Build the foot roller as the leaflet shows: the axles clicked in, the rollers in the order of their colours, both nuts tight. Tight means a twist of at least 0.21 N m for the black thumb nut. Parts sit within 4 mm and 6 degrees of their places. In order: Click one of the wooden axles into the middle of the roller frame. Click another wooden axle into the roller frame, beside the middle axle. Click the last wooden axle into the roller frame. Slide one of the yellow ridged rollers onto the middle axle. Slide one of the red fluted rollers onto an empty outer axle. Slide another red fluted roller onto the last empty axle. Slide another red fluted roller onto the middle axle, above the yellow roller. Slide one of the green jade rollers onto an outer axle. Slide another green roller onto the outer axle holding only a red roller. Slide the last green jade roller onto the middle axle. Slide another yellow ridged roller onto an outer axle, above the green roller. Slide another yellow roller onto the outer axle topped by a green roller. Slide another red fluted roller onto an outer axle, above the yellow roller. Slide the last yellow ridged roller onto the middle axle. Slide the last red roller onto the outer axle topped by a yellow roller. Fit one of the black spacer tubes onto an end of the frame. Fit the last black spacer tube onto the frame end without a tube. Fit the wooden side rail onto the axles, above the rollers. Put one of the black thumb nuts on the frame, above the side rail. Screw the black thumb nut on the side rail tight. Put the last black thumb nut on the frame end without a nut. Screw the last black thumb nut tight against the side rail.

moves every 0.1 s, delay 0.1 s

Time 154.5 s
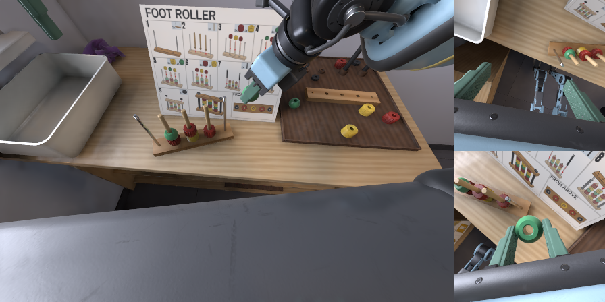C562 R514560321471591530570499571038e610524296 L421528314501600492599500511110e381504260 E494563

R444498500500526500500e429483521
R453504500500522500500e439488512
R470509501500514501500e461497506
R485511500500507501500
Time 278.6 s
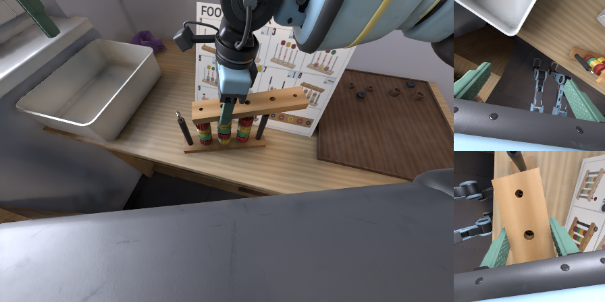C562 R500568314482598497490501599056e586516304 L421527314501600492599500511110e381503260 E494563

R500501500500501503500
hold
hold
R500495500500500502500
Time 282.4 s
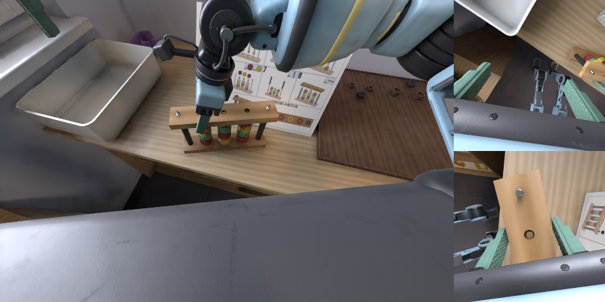C562 R485573312468595498491499600064e580521306 L421527314501600492599500511110e381503260 E494563

R500498500
R500492500
R502484500
R509478498500499499500
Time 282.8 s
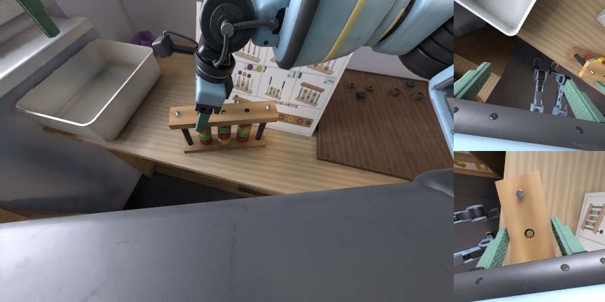C562 R486571312468595498491499600064e580520306 L421527314501600492599500511110e381503260 E494563

R520474495500497498500
R537477493500494498500e529488491
R552482491500492497500e543490486
R561488491501491496500
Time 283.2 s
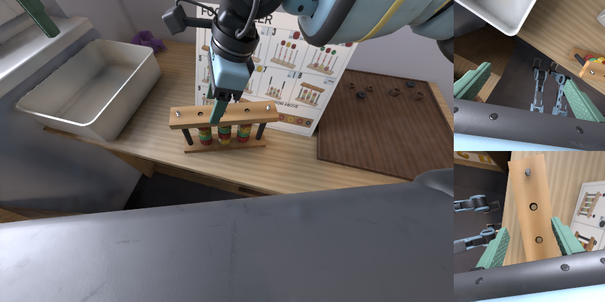C562 R498561310471596496484499599064e588516303 L421527314501600492599500511110e381504260 E494563

R564494492501490495482
R566498496501489495500
R567501499501489495500e547505472
R566502502501489495500
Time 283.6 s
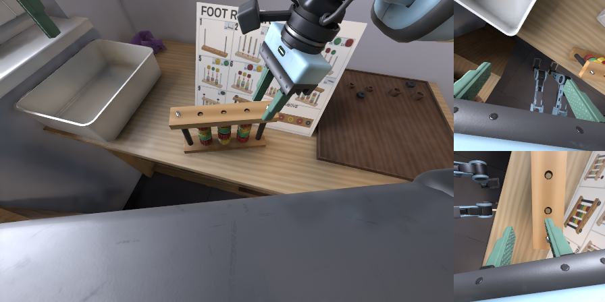C562 R525558308477597495470498595046e610516295 L421527314501600492599500511110e381503260 E494563

R566503505501489494500
R565505509501489494500
R565506513502489495500
R564507518503488495500e527509470
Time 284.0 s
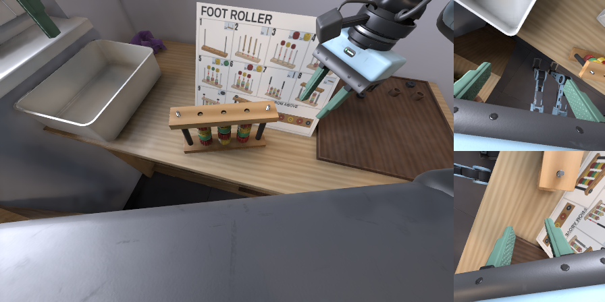C562 R553560311485599494455499589046e627520281 L421527314501600492599500511110e381503260 E494563

R563508521503488495500e521505473
R562508525503489495500
R561509528503489495500
R559510532503489495500
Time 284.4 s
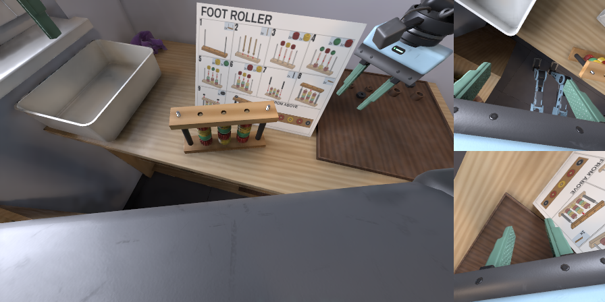C562 R581563320493600496440499580046e637524269 L421527314501600492599500511110e381504260 E494563

R556510535504489495500
R555511538504489495500
R552512541504489496500e498502505
R550514544504489496500e494501511
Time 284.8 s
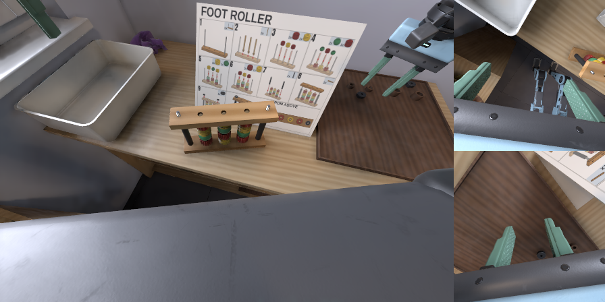C562 R605567335499600500428499569046e640527267 L421527314501600492599500511110e381504260 E494563

R548516545504490496500e490500516
R546519547504490496500
R543521547505491496500
R536527542504492497500
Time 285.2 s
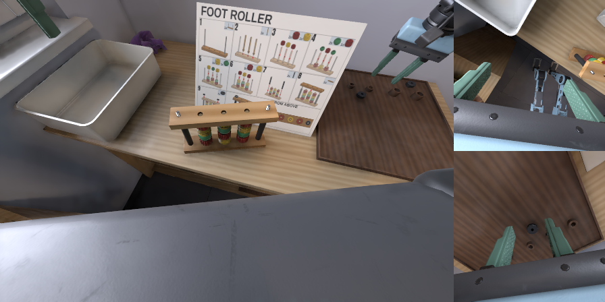C562 R625574354503600505418499557046e635527273 L421527314501600492599500511110e381503260 E494563

R527531534504494497500
R516536521503496498500
R507539510
R502533504
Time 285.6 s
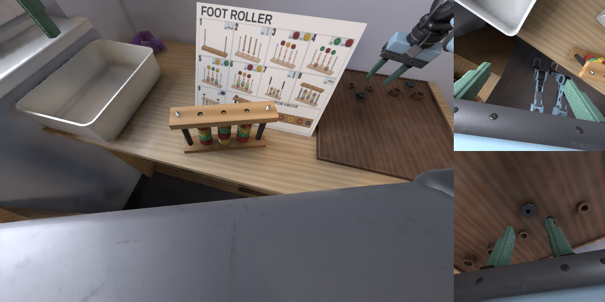C562 R635588365504600508414499551046e627532283 L421527314501600492599500511110e381503260 E494563

R500522502
R500511500
R500504500
hold
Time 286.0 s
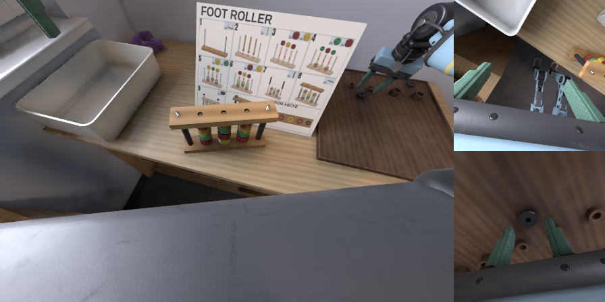C562 R635596366505599509414500550046e626536284 L421527314501600492599500511110e381503260 E494563

hold
R499507499
R499514498
R499518498
R500517499
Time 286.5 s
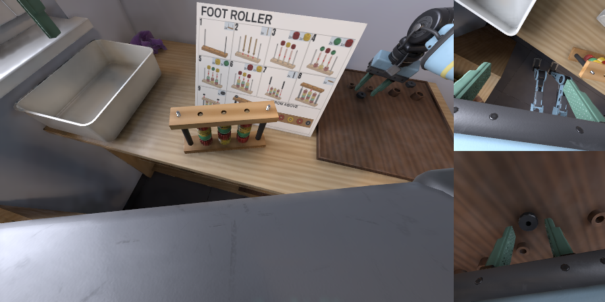C562 R635600365505599509414500550046e626537284 L421527314501600492599500511110e381503260 E494563

R500513500
R500508500
hold
R500505500500500500475
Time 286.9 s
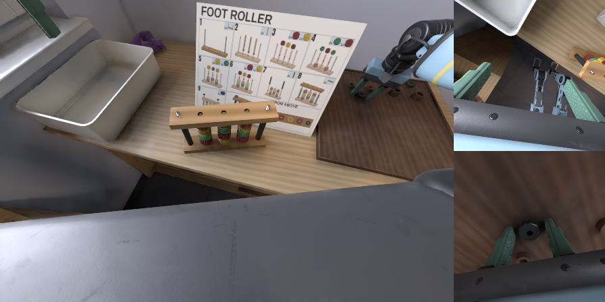C562 R635604365505599509414500551046e626539284 L421527314501600492599500511110e381504260 E494563

hold
hold
hold
hold
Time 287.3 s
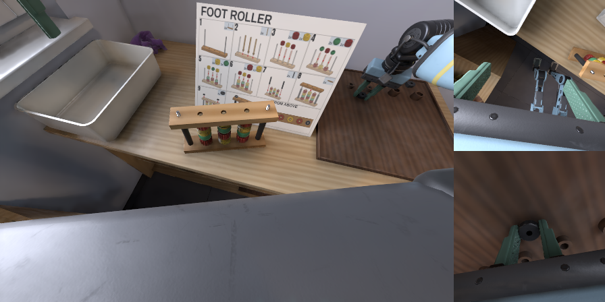C562 R635604365506599509414501551029e626539284 L421527314501600492599500511110e381504260 E494563

hold
R498497501500500501490
R496489499500499501500
R491478491500497500500
R484471481500494500500
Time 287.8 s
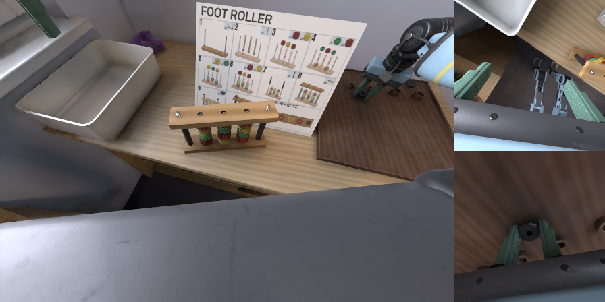C562 R634602365505599509414500550029e627538283 L421527314501600492599500511110e381503260 E494563

R475471471500491500500
R467474465499489500500
R460476461499488501500e519490473
R456478460499486501500e515489477
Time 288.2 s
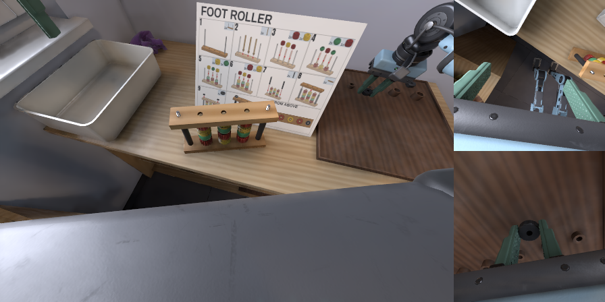C562 R624591354505599510408500539029e636534272 L421527314501600492599500511110e381503260 E494563

R454480460499485500500
R452481460499485500500
R450481462499485500500
R449482465499484501500
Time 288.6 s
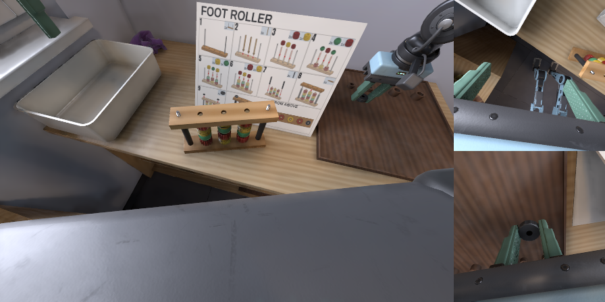C562 R604581337502599511402500519029e641530264 L421527314501600492599500511110e381503260 E494563

R447483468499484501500
R446484470499484500500
R443484472499483500500e487490522
R442484475499483500500e482488528
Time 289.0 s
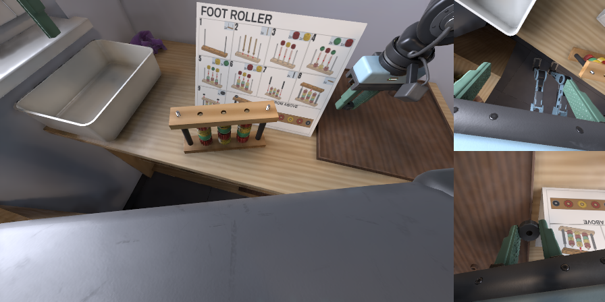C562 R582574323500599511400500496029e640529267 L421527314501600492599500511110e381503260 E494563

R441484477499484500500e475486532
R441485480500484500500
R440485483500483500500
R440486486500483501500
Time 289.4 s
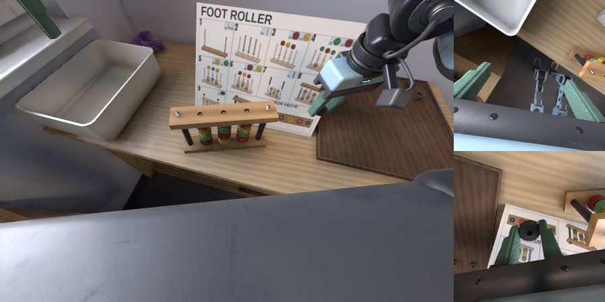C562 R556567313497599510404501472029e629523280 L421527314501600492599500511110e381504260 E494563

R438486489499484501500e453484535
R438487492499484500500
R438487495500484500500
R438488498501484501500
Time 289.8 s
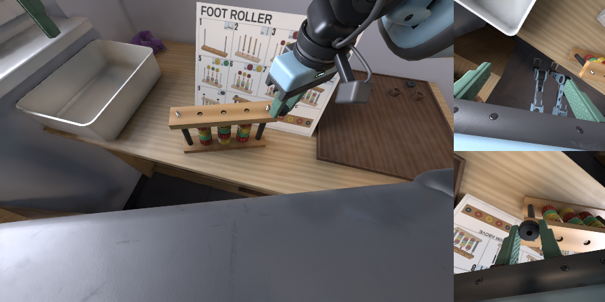C562 R529561308495600508414500449028e608517295 L421527314501600492599500511110e381503260 E494563

R438489501501485501500e444489518
R437491503500485501500e440491514
R436493505500485501500e438495510
R438495507501485501500e439496505
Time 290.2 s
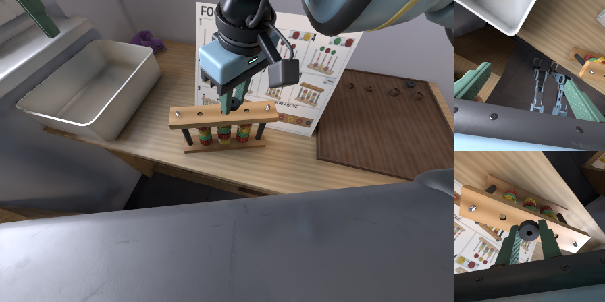C562 R502556308493599507428500430028e583513304 L421527314501600492599500511110e381503260 E494563

R444500509501486501500
R452505509501489501500
R469510507500493501500
R485512505
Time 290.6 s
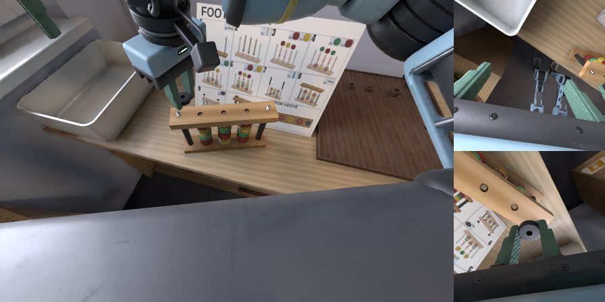C562 R478556311491599505444500417028e559513305 L421527314501600492599500511110e381504260 E494563

R496510503501499500500
R500506501
hold
hold
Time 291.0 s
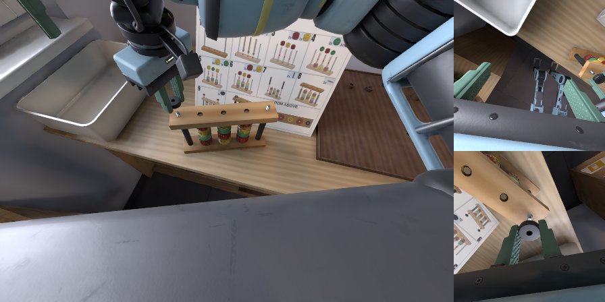C562 R474560312491599506447500415028e555515305 L421527314501600492599500511110e381504260 E494563

hold
R500504500
R500509499
R499513499
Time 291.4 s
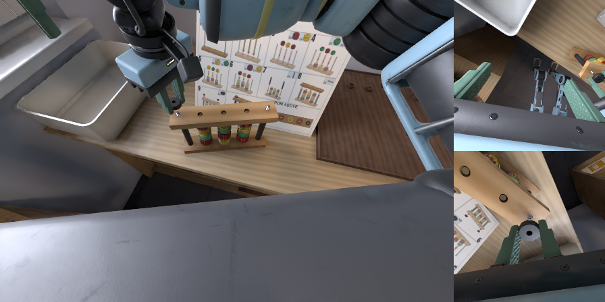C562 R474561312491599506446500416028e555515305 L421527314501600492599500511110e381504260 E494563

R500513500
R500508500
hold
R500500500
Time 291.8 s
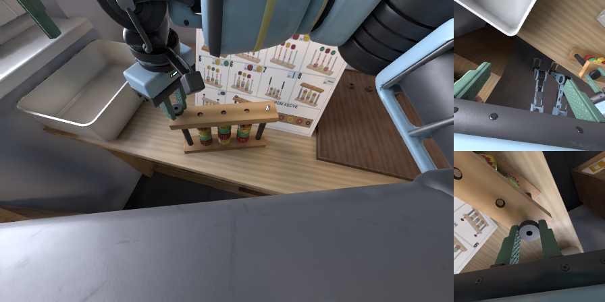C562 R473566311491599506446500416028e555518305 L421527314501600492599500511110e381504260 E494563

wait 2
R500502500499514500500
R500504501499529500500
R500504501500542500500
R500503501500551500500
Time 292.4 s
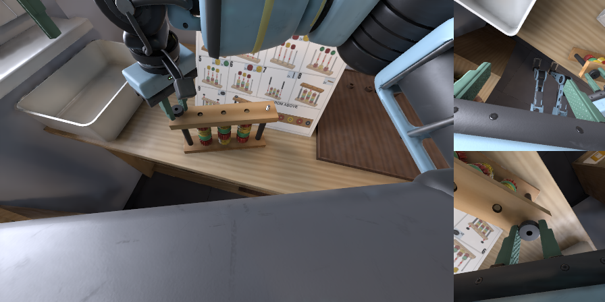C562 R473567312493599507430500429028e555518305 L421527314501600492599500511110e381504260 E494563

R500503500500556500500e491490496
R500503500500558500500
R500503501500559500500
R500503501499559500500
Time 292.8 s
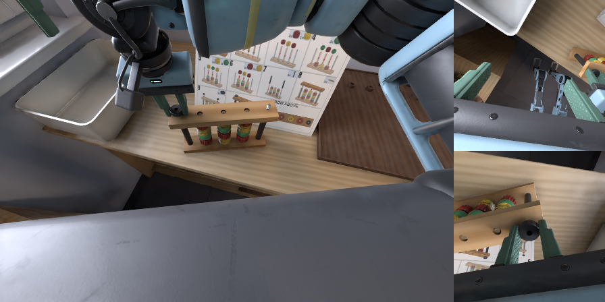C562 R474566311500599511400500501028e551513304 L421527314501600492599500511110e381503260 E494563

R500503501499559500500
R500503500500559500500
R500503500500560500500
R500503500500559500500
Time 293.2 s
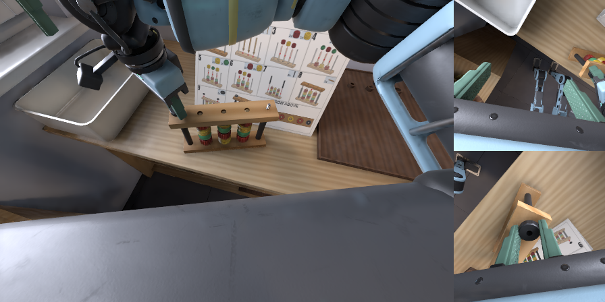C562 R474566311509599507437500578028e546511302 L421526314501600492599500511110e381503260 E494563

R500503500500559500500e498495498
R500503500500559500500
R499503501499559500500
R499503501499560500500
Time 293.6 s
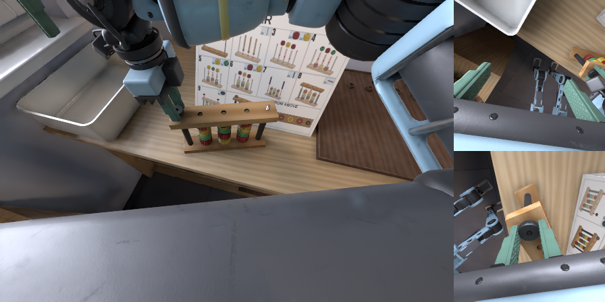C562 R474567311511599498520500598028e545510301 L421527314501600492599500511110e381503260 E494563

R499503500500559500500
R499503500500559500500
R499503500500559500500
R499503501500559500500e510490499
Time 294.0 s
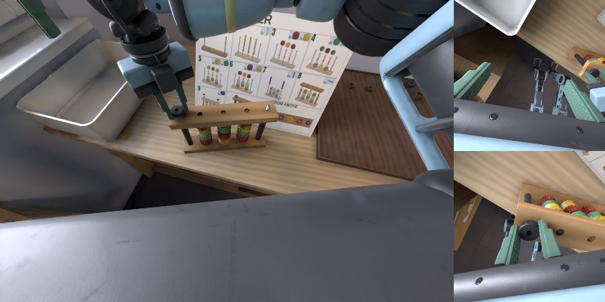C562 R474567311505599491589500546028e547509301 L421527314501600492599500511110e381504260 E494563

R499503501500559500500
R500503501499560500500
R500503501499559500500
R500504501499558500500
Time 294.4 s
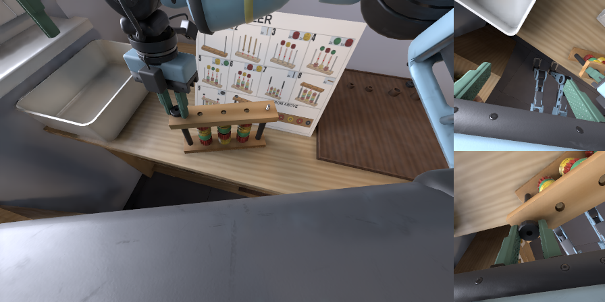C562 R474566311496599491592500460028e551503301 L421527314501600492599500511110e381503260 E494563

R500504501500549500500
R500504501500538499500
R500504501499522500500
R501504500499508500500
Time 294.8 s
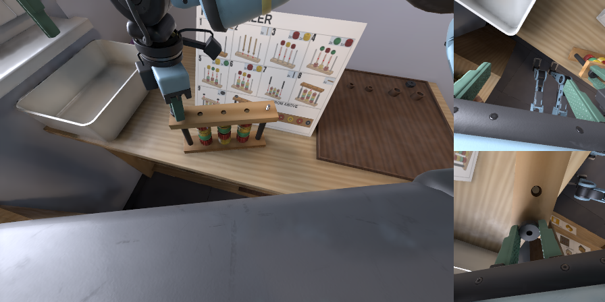C562 R473566311490599496542501409028e553497298 L421527314501600492599500511110e381503260 E494563

hold
hold
R501503500500486499510
R501502500501470498500e494506502
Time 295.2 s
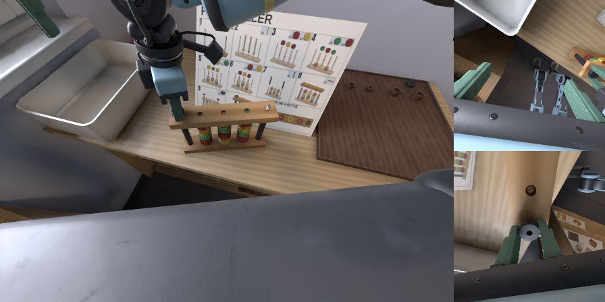C562 R473566311489599497535501406028e554496298 L421527314501600492599500511110e381503260 E494563

R501502500501456497500
R500499499502446498500
R500498500503442499500
R501498500503442500500
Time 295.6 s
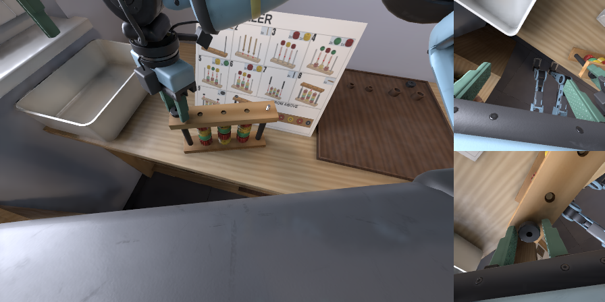C562 R474567311496600494582500443038e551501299 L421527314501600492599500511110e381503260 E494563

R501499500503441500500
R500499501503441500500
R499498501503442501500e499506502
R499498500502442502500
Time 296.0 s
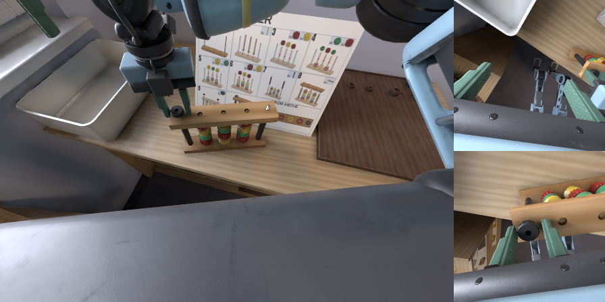C562 R474566311501600497596500527038e550505301 L421527314501600492599500511110e381503260 E494563

R500499500501441502500
R500500501501441501500
R500500500501442501500e501508503
R499500500500442501500
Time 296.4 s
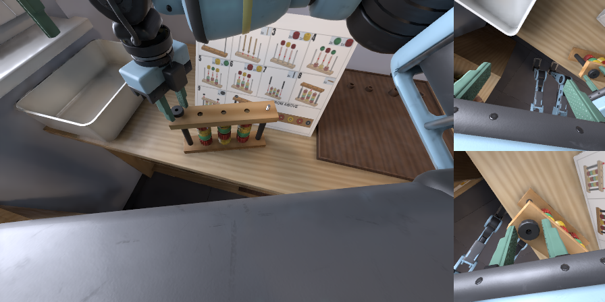C562 R474566311500600500541500591038e551509302 L421527314501600492599500511110e381503260 E494563

R500500500500442500500
R500500500500441500500
R500500500500441500500e500505501
R500500500500441501500
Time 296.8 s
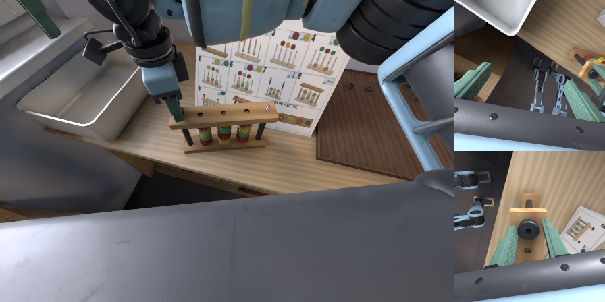C562 R474566311500600500457500590038e551513304 L421528314501600492599500511110e381504260 E494563

R500500500501442501500
R500501500501442500500
R500500500500441500500
R500500500500441500500
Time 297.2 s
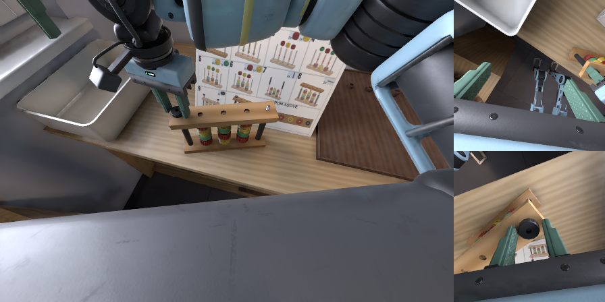C562 R474566311500600500403500525038e551516304 L421527314501600492599500511110e381504260 E494563

R500500500500442500500e501502500
R500500500500444500500
R500500500501453500500
R500500500500464500483
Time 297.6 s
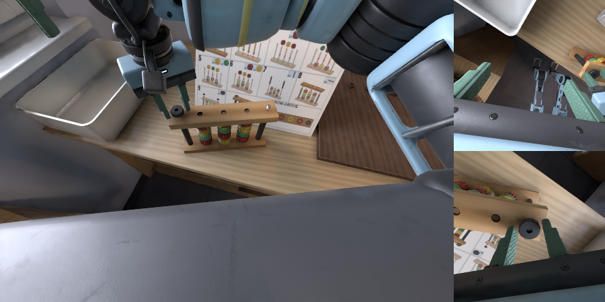C562 R474565311500600500419500442038e551517304 L421527314501600492599500511110e381503260 E494563

R500500500500481500500
R500500500500497500500
R500500500500513500500
R500500500500527500500
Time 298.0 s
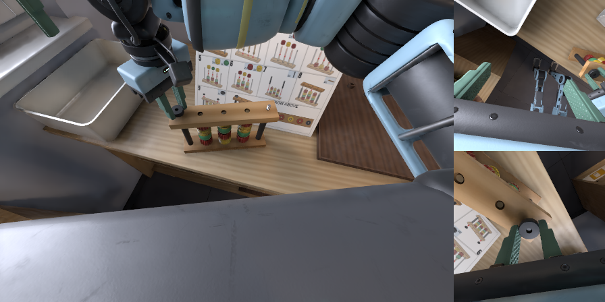C562 R474565311500600500441500419028e550518304 L421527314501600492599500511110e381503260 E494563

R500500500500540500492
R500500500500550500500
R500500500500555500500
R500500500500556500500
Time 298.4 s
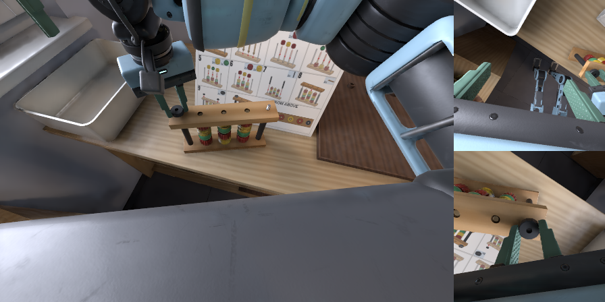C562 R474565311500600500407500463028e551517304 L421527314501600492599500511110e381503260 E494563

R500501500499556500500e500493499
R499501500499555500500
R499501500499555499500
R499501499499556499500
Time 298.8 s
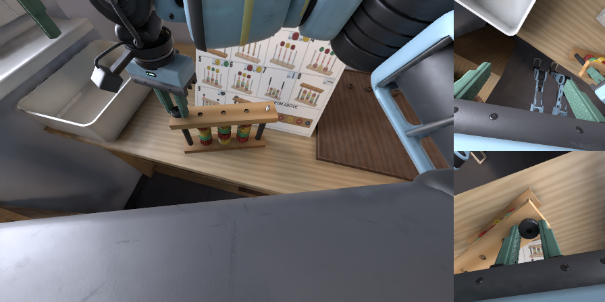C562 R474566312500600500410500544028e551516304 L421528314501600492599500511110e381504260 E494563

R499501499500556500500
R499501499500555500500e500489497
R499501500499556500500
R499501500499556500500
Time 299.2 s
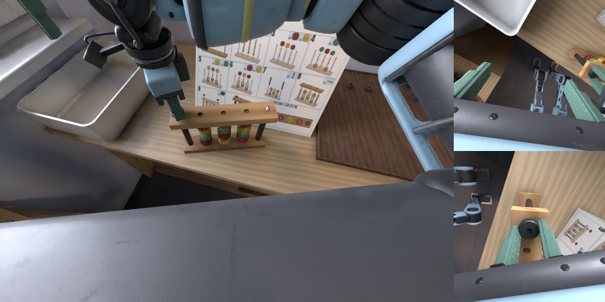C562 R474566311500600500472499596028e551512303 L421527314501600492599500511110e381504260 E494563

R499501500499556500500
R499501500499556500500
R499501500499556500500
R499501500499556500500
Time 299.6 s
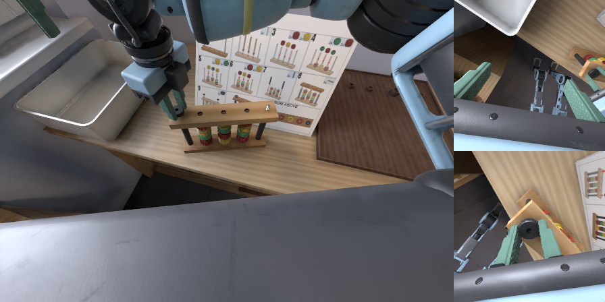C562 R474566311500600500552500585028e551508302 L421527314501600492599500511110e381503260 E494563

R499501500499555500500
R499501500499556500500e497487495
R500502500499556500500
R500502500500555500500
